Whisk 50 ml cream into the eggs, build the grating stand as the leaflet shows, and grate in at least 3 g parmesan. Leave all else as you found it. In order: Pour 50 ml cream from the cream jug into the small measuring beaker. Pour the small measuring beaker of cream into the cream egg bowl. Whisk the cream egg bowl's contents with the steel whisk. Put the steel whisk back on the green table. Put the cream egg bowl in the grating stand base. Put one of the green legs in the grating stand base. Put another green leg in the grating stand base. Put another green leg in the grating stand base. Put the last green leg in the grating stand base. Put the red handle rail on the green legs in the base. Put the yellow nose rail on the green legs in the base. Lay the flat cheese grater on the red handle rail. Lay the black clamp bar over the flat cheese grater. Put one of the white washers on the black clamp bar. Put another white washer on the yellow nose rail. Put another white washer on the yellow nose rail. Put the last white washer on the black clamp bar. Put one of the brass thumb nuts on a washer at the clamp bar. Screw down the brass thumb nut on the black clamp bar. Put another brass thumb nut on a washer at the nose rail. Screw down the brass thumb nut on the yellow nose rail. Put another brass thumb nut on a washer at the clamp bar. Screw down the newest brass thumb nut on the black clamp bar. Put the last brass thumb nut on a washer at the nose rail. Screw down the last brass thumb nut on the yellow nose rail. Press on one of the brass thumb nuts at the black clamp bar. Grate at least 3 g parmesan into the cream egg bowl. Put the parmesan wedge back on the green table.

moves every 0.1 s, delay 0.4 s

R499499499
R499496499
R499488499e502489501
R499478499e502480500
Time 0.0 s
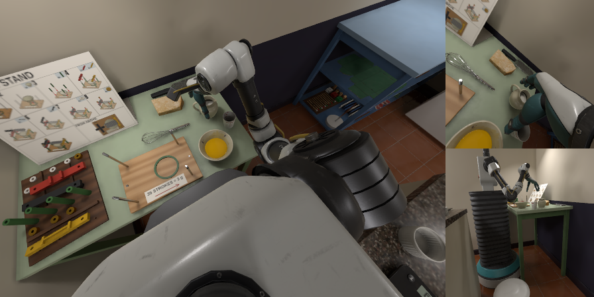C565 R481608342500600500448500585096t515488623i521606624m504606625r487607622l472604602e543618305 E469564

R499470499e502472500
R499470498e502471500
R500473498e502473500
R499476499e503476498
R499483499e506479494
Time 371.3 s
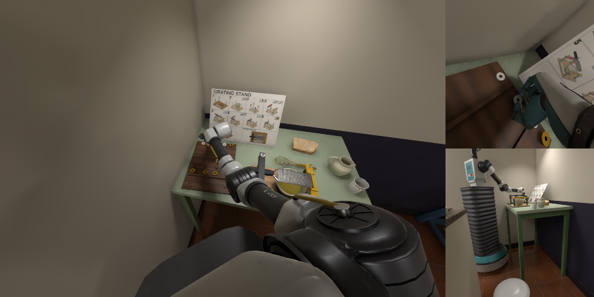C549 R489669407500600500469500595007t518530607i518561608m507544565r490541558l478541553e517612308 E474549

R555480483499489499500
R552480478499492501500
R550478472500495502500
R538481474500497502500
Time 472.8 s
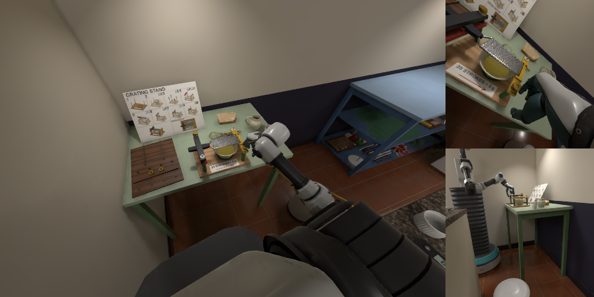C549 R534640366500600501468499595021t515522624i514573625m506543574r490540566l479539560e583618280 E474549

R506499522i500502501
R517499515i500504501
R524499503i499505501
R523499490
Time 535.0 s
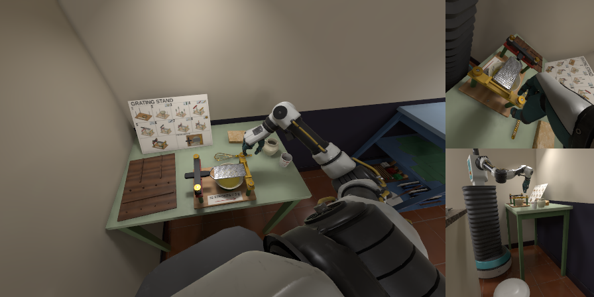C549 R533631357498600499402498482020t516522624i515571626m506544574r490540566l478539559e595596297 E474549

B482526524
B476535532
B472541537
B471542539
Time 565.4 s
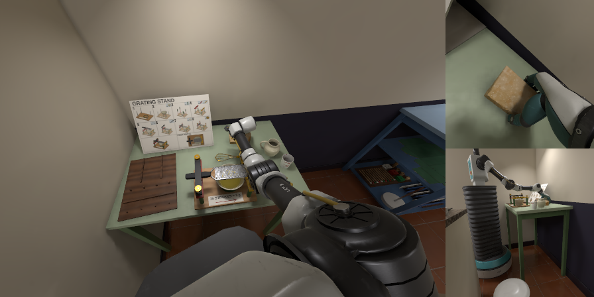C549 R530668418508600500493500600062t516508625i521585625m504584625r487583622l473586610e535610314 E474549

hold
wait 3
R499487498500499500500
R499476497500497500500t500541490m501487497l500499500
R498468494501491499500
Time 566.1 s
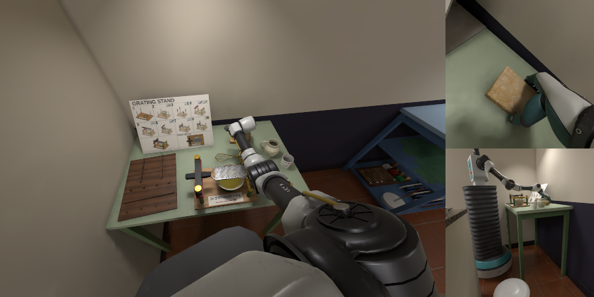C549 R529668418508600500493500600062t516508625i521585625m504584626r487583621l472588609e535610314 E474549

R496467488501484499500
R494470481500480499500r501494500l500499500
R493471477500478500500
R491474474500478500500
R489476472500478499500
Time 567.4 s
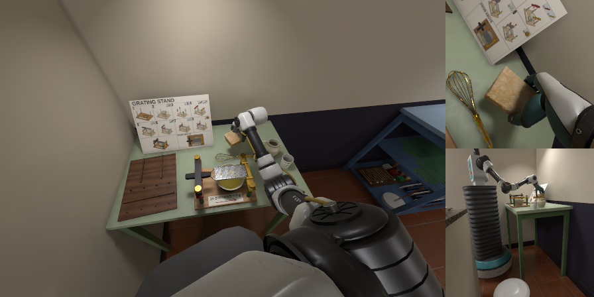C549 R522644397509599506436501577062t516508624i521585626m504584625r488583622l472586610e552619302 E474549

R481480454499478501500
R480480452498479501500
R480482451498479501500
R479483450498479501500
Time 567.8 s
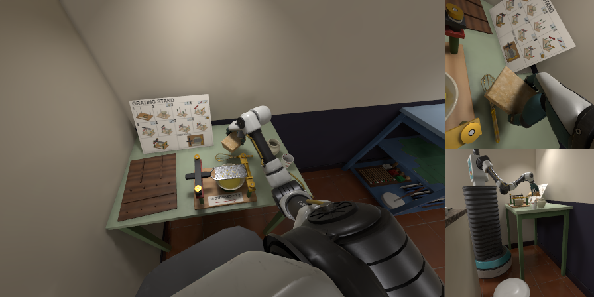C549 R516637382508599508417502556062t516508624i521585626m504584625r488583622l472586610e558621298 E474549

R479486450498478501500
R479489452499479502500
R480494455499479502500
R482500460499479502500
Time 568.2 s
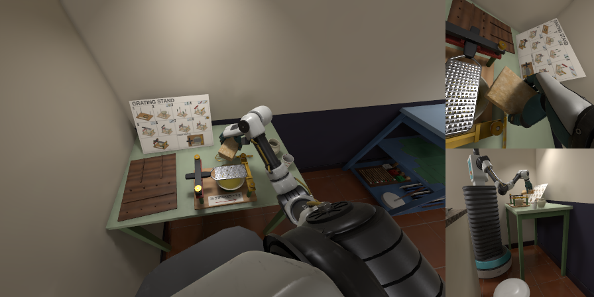C549 R510632367505600508406502535062t516508624i521585626m504584625r488583622l472586610e560622295 E474549

R486507470498480501500
R490513480498483501500
R495510490499489500500
hold
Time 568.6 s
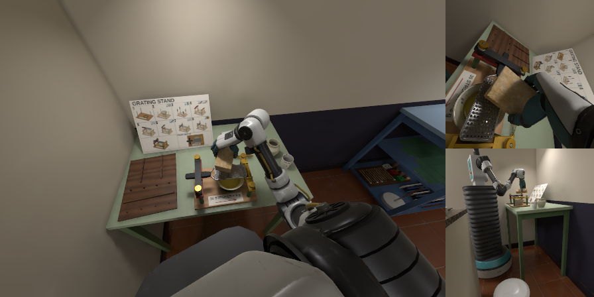C549 R502629348501600509400501505062t516508624i521585626m504584625r488583622l472586610e558626289 E474549

R499498498
hold
hold
R498499499
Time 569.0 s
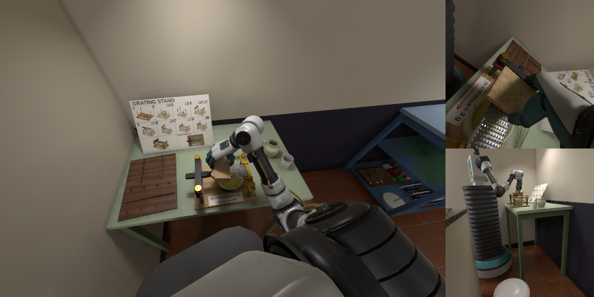C549 R499633341499600507401500486062t516508624i521585626m504584625r488583622l472586610e556628287 E474549

R497501499
R496503499
R496503499500499500500
R496504499
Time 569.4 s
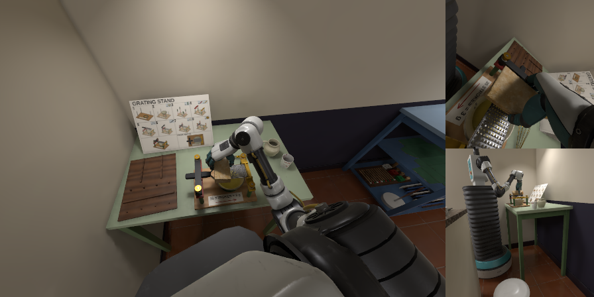C549 R499633341499600507401500485062t516508624i521585626m504584625r488583622l472586610e555628287 E474549

R497504499
R497504499
R499504499
R499504499
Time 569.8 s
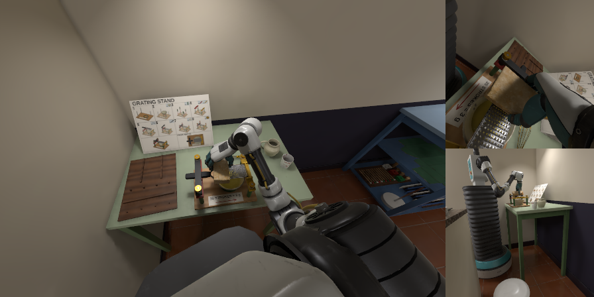C549 R498635341499600507401500484062t516508624i521585626m504584625r488583622l472586610e553628286 E474549

R499503499
R499497499
hold
hold
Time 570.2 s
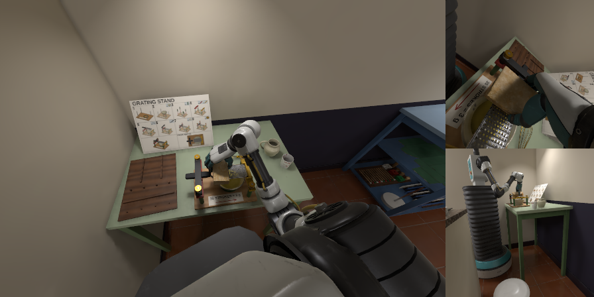C549 R498637341499600507401500484062t516508624i521585626m504584625r488583622l472586610e552629284 E474549

hold
hold
hold
R503498499
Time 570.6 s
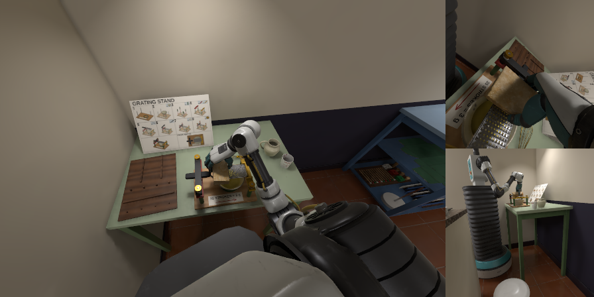C549 R498637341499600507401500484062t515508624i521585626m504584625r488583622l472586610e552629284 E474549

R519500502
R539501505
R554502507
R553502507
R518503502
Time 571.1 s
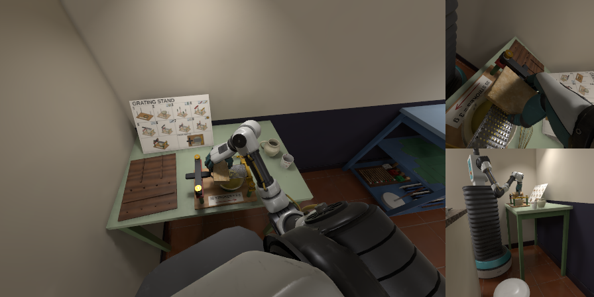C549 R500637341499600507401500484062t515508624i521585626m504584625r488583622l472586610e556628285 E474549

R477503496
R445503492
R442502492
R476502497
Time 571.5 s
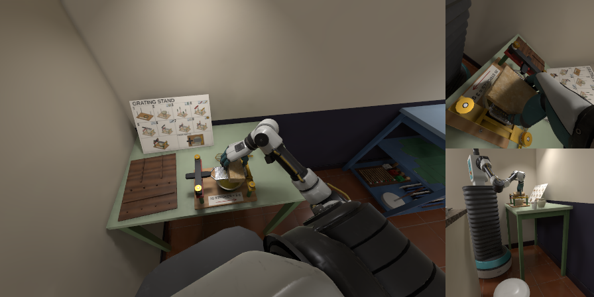C549 R515637344499600508401500484062t515508624i521585625m504584625r488584622l472586610e583615288 E474549

R521503503
R555503507
R558503507
R523503502
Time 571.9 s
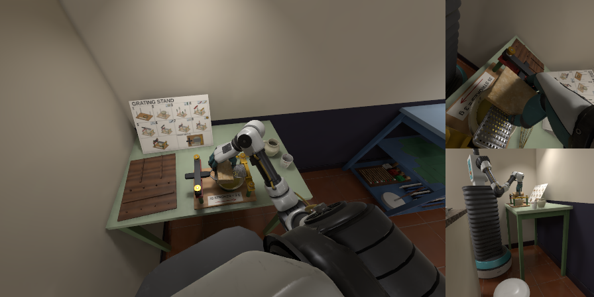C549 R500637342498600508401500484062t514507624i521584625m504583625r488583622l472586610e557628285 E474549

R478504496
R445503491
R440502491t503543491i500479497m500489499l500499500
R476502497
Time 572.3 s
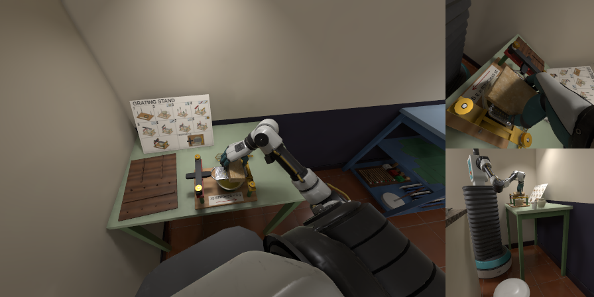C549 R515638344498600508401500484062t514507624i521584625m504584625r488583622l472586610e585613288 E474549

R520503503
R555503508
R559503507
R523503502
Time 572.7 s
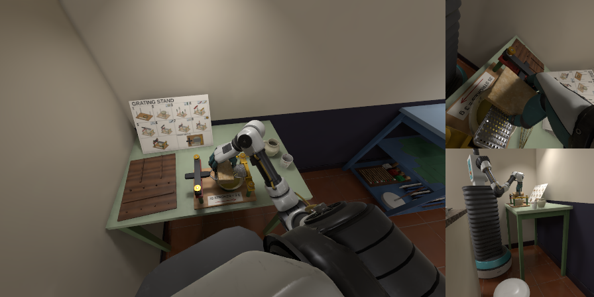C549 R500637342498600508401500484062t514507624i521583625m504583625r488583622l472585610e557628285 E474549

R478504496
R445503491t504542491i500477497m500487498r500494499l500499500
R441503491
R476502496
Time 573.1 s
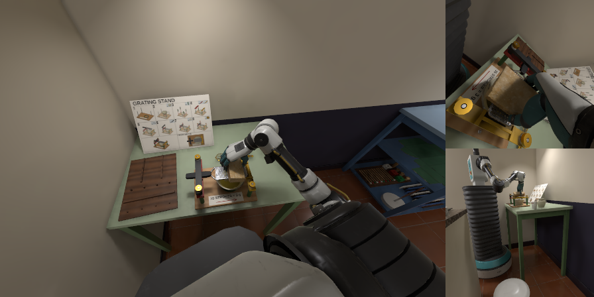C549 R515637344498600508401499484062t514508624i521584625m504584626r488584622l472585610e583615288 E474549

R521503503
R555503508
R559503507
R522503502
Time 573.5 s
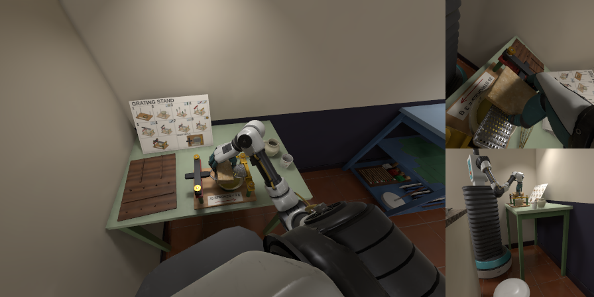C549 R500637342498600508401500484062t515507624i521584625m504584626r487583621l472584610e557628285 E474549

R478504496
R444503492
R440503491
R476502496
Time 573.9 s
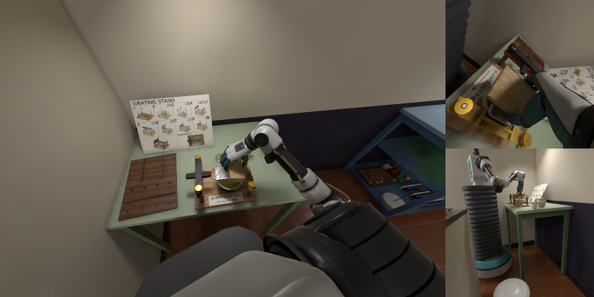C549 R515637344498600508401500484062t516508624i521585625m504584626r487583621l472584610e583615288 E474549

R521503503
R555503508
R559503507
R523503501
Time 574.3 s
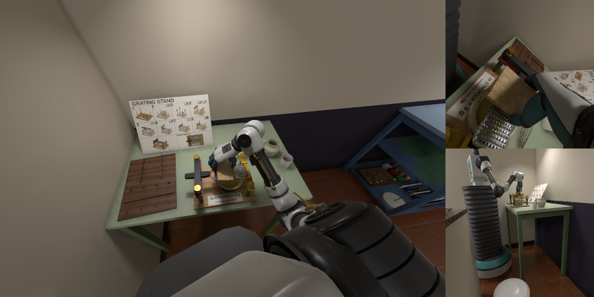C549 R500637342499600508401500484062t516507624i521584625m504583626r487583621l472584610e557628285 E474549

R478504496
R444503492
R440503491
R476502496
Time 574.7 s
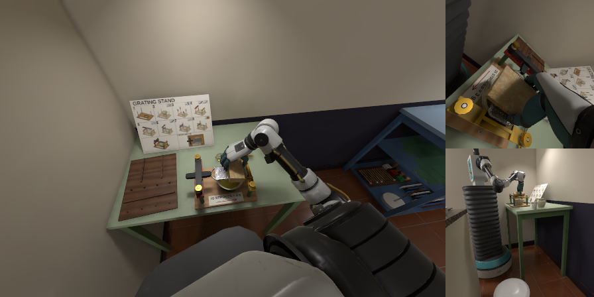C549 R516637344498600508401500484062t516508624i521584625m504584626r487583621l472584610e583615288 E474549

R521503503
R555503508
R558503507
R522503501
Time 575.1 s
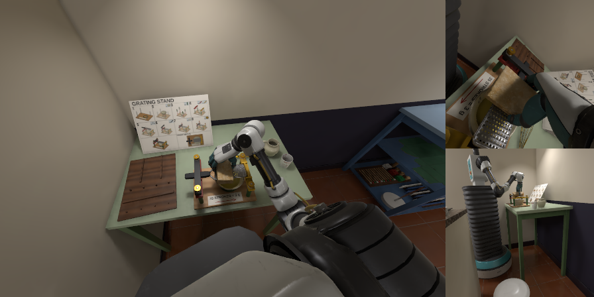C549 R500637342499600508401500484062t516507624i521584625m504583626r487583621l472584610e557628285 E474549

R478504496
R445504492
R441503491
R476502496
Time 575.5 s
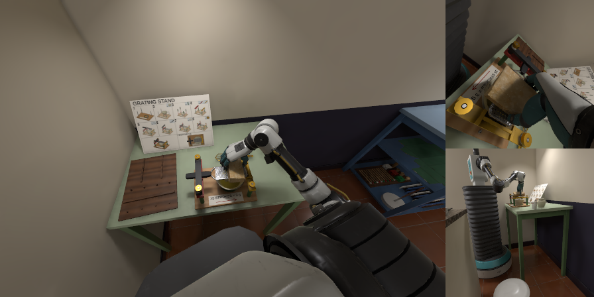C549 R515637344498600508401500484062t516507624i521584625m504584626r487583621l472584610e585613288 E474549

R521503503
R555503508t501542490i499477496m501488497r500495500l500499500
R559503508
R522504502
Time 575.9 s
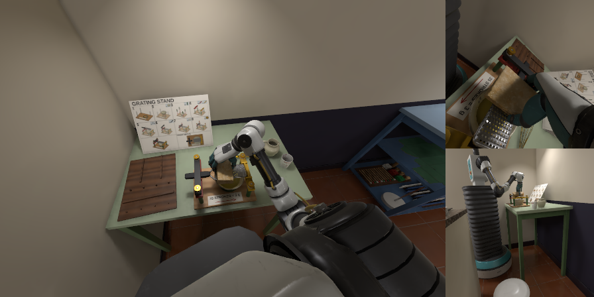C549 R500637342499600508401500484062t516507624i521584625m504583626r487582621l472584610e559627285 E474549

R477504496
R444503491
R440502491
R476502496
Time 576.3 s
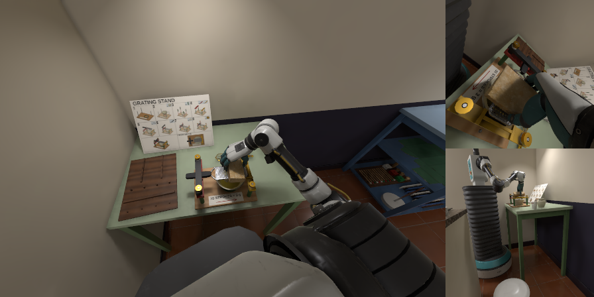C549 R515638344498600508401500484062t516508624i521585625m504584625r487583622l472583610e585613288 E474549

R521503503
R555503508
R558503507
R522503501
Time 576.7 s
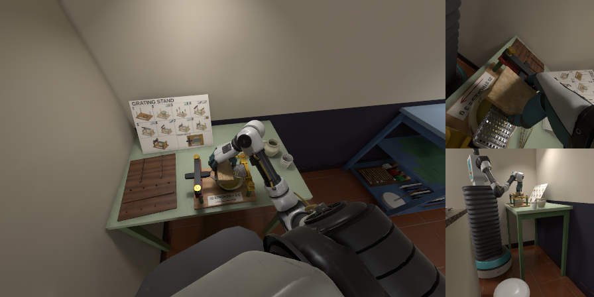C549 R500637342499600508401500484062t515507624i521583625m504583625r487582621l472583610e559627285 E474549

R478504496
R445503492
R440503491
R476502496
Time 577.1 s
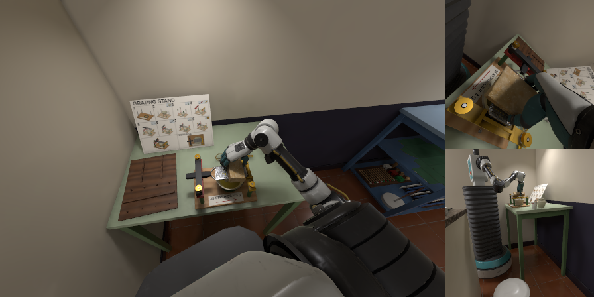C549 R515638344498600508401500484062t515507624i521584625m504584625r487583622l472583610e585613288 E474549

R521503503
R555503508
R558503507
R522504501
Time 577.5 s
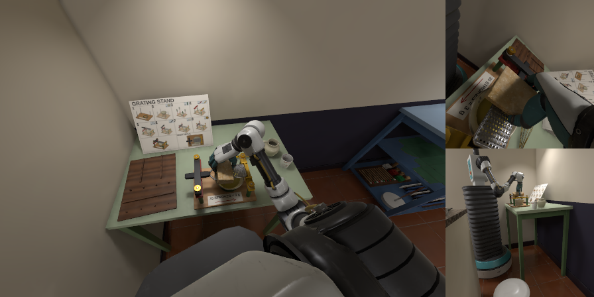C549 R500638342499600508401500484062t515507624i521583625m504583625r487583621l472583610e560627285 E474549

R478504496
R445503492
R441503491
R476502496
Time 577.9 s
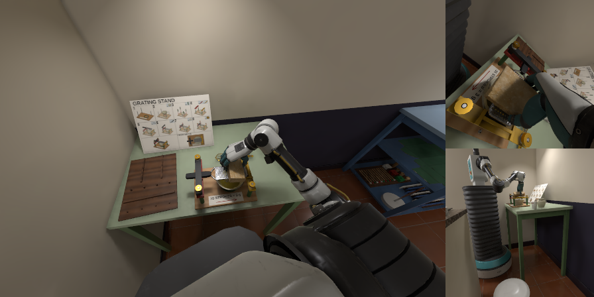C549 R515638344498600508401500484062t515507624i521584625m504584625r487583622l472583610e585613288 E474549

R521503503
R554503508
R558503507
R522504501
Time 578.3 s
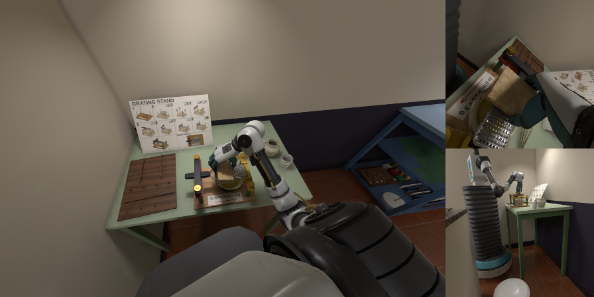C549 R500638342499600508401500484062t515507624i521584625m504583625r487583622l472583610e557628285 E474549

R478504496
R445503492
R437503491
R455503493
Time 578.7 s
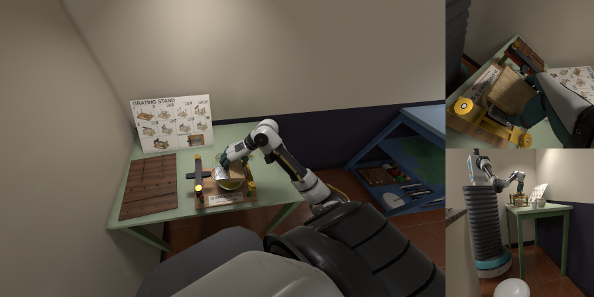C549 R515638344498600508401500484062t515507624i521584625m504584625r487583622l472583610e585613288 E474549

Rt504543491i499478497m500489499l500499500
hold
hold
hold
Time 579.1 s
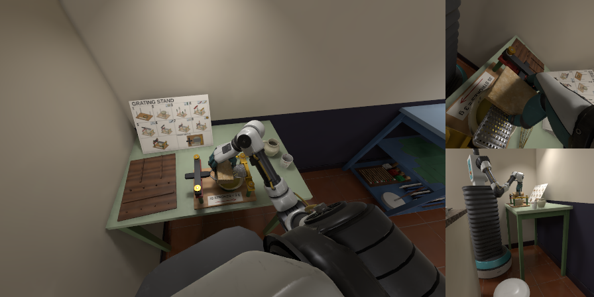C549 R499638342499600508401500484062t515507624i521583625m504583625r487583622l472583610e559627285 E474549

R512503501
R533503505
R553503507
R563504508
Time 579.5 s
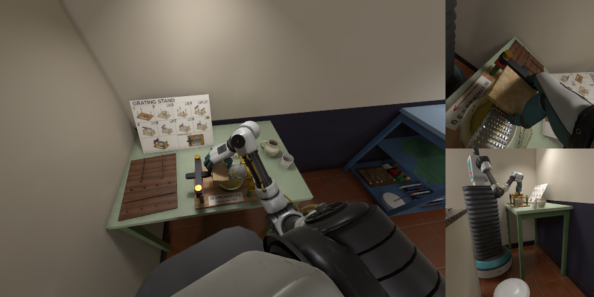C549 R497638341498600508401499484062t515508624i520585625m504584625r487583622l472582610e550630284 E474549

R540503504t501541491m501487498l500499500
R499503499
R458504493
R438503491
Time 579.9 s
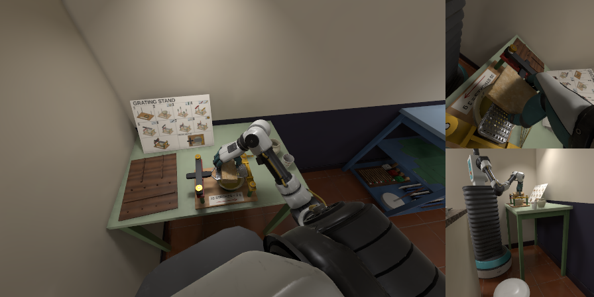C549 R510638343498600508401500484062t517508624i520585625m504584625r487583622l472582610e571623287 E474549

R457503494
R499503500
R540503505
R562503508
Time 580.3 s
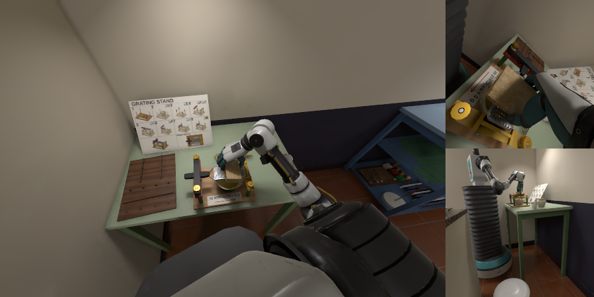C549 R504638343498600508401500484062t516507624i520584625m504583625r487582622l472581610e564625286 E474549

R543503505
R500504499
R458504493t500542491i500477497r501494500
R437503490t502543490m500489498
